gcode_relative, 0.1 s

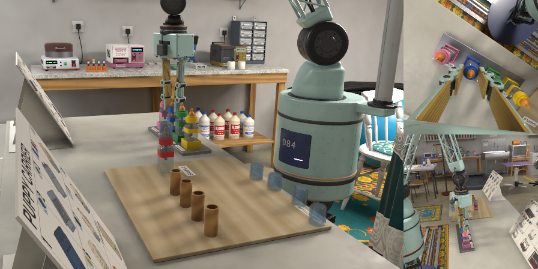R 399 -327 120, -1 0 -100, -8 100 0, 37. Base. Camera 1316 834 418, -65 -71 -26, -75 67 3

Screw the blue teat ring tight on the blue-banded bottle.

G91 G1 X-0.2 Y0.3 Z-0.2 A0.2 B0.1 C-4.1 S30.5
